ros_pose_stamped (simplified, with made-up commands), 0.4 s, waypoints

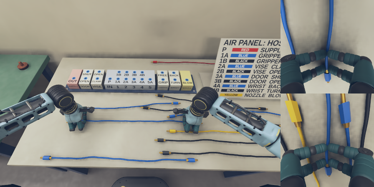R 395 -228 -4, 0 0 -100, 100 -10 0, 0, tips 19 -7 109, 19 7 109, -19 9 109, -19 -9 109. L 404 285 -4, 0 0 -100, -100 -6 0, 0, tips 19 7 109, 19 -8 109, -19 -10 110, -19 8 109. Base. Head 0 54. Camera 126 0 625, 58 0 -81, 0 -100 0
right_pose: {position: {x: 0.3950, y: -0.2280, z: -0.0045}, orientation: {x: -0.742, y: -0.671, z: -0.002, w: 0.001}}
right_gripper: {position: 0.0000}
right_thumb: {thumb_x: 0.0186, thumb_y: -0.0071, thumb_z: 0.1085}
right_index: {index_x: 0.0186, index_y: 0.0074, index_z: 0.1088}
right_middle: {middle_x: -0.0186, middle_y: 0.0092, middle_z: 0.1093}
right_ring: {ring_x: -0.0186, ring_y: -0.0090, ring_z: 0.1091}
left_pose: {position: {x: 0.4044, y: 0.2853, z: -0.0043}, orientation: {x: -0.729, y: 0.685, z: 0.000, w: 0.001}}
left_gripper: {position: 0.0000}
left_thumb: {thumb_x: 0.0186, thumb_y: 0.0070, thumb_z: 0.1090}
left_index: {index_x: 0.0186, index_y: -0.0085, index_z: 0.1089}
left_middle: {middle_x: -0.0186, middle_y: -0.0100, middle_z: 0.1096}
left_ring: {ring_x: -0.0186, ring_y: 0.0084, ring_z: 0.1092}
base: {forward: 0.0000, left: 0.0000, turn_left: 0.000}
head: {pan: 0.001, tilt: 0.949}

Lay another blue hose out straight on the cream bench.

right_pose: {position: {x: 0.3947, y: -0.2283, z: 0.0134}, orientation: {x: -0.742, y: -0.671, z: -0.002, w: 0.001}}
right_gripper: {position: 0.0170}
right_thumb: {thumb_x: 0.0186, thumb_y: -0.0160, thumb_z: 0.1092}
right_index: {index_x: 0.0186, index_y: 0.0162, index_z: 0.1086}
right_middle: {middle_x: -0.0186, middle_y: 0.0158, middle_z: 0.1092}
right_ring: {ring_x: -0.0186, ring_y: -0.0162, ring_z: 0.1089}
left_pose: {position: {x: 0.4041, y: 0.2857, z: 0.0132}, orientation: {x: -0.729, y: 0.685, z: -0.001, w: 0.000}}
left_gripper: {position: 0.0159}
left_thumb: {thumb_x: 0.0185, thumb_y: 0.0162, thumb_z: 0.1091}
left_index: {index_x: 0.0186, index_y: -0.0157, index_z: 0.1086}
left_middle: {middle_x: -0.0186, middle_y: -0.0160, middle_z: 0.1086}
left_ring: {ring_x: -0.0186, ring_y: 0.0163, ring_z: 0.1093}
base: {forward: 0.0001, left: 0.0000, turn_left: 0.000}
